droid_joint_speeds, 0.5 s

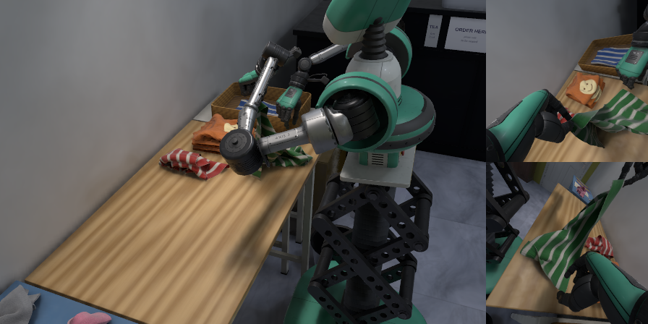R joints 59 95 -80 123 113 -43 -62, 330 -281 89, 0 0 -100, 31 95 0, 16, tips 15 25 125, 15 69 125, 6 44 74, -10 40 66, -21 39 60. L joints 71 23 -59 126 49 -100 53, 382 -45 283, 0 0 -100, -86 50 0, 0, tips 15 -42 123, 16 -55 125, 7 -45 63, -11 -43 56, -22 -41 51. Torso joints 280. Base. Camera -95 1291 978, 31 -78 -55, -94 -35 -3

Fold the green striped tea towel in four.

[-0.02, -0.49, 0.02, -0.40, -0.04, -0.20, -0.22, 0.83, 0.000, 0.000, 0.000, 0.000, 0.000, 0.000, 0.000, 0.000, 0.000, 0.000, 0.000, 0.000, 0.000, 0.000, 0.000, 0.00, 0.00, 0.00, 0.00, 0.00, 0.00, 0.00, 1.00, 0.000, 0.000, 0.000, 0.000, 0.000, 0.000, 0.000, 0.000, 0.000, 0.000, 0.000, 0.000, 0.000, 0.000, 0.000, 0.000, 0.000, 0.000, 0.000]
